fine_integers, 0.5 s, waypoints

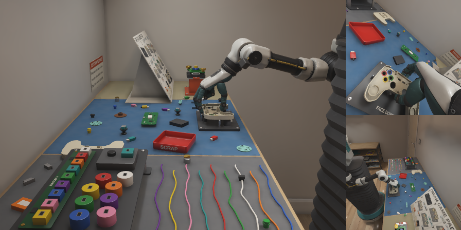R 451 -290 44, -1 0 -100, 99 -14 -1, 52, tips 15 13 125, 24 80 125, 6 80 125, -10 43 56, -22 41 51. Base. Camera 730 753 372, -13 -94 -31, -99 14 0
45061,-28994,4434,-23694,-20574,69,5224,1535,1281,12453,2374,8004,12524,640,8007,12531,-1043,4285,5561,-2201,4143,5083,0,0,0

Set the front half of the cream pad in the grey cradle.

45091,-28987,4030,-23691,-20570,73,3765,1636,3675,12055,2317,6816,12377,572,6747,12269,-1065,4312,5518,-2161,4139,5090,1,-4,-2
